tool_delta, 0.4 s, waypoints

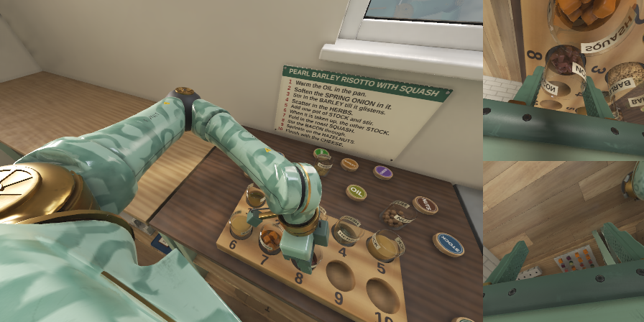R 422 583 -519, 1 100 0, -77 1 64, 110. L 146 418 134, 34 93 -16, 42 0 91, 55. Base. Head 40 45. Camera 1311, 0 71 71, 100 0 0

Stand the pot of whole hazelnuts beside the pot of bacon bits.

R500500500 L476500443500500500513
